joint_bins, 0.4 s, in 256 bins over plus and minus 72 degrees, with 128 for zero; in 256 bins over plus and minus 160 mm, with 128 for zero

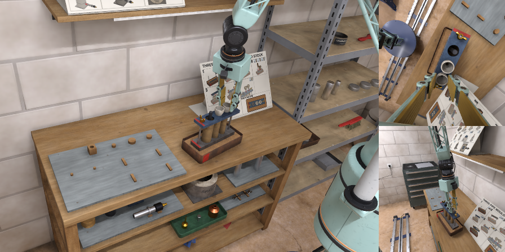R joints -26 35 126 -34 23 -57, 607 198 210, 9 -20 -98, 91 42 0, 39. Torso joints 236. Camera -273 1015 947, 65 -47 -59, -51 -85 11

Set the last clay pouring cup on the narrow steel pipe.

128 128 128 128 128 128 75 128
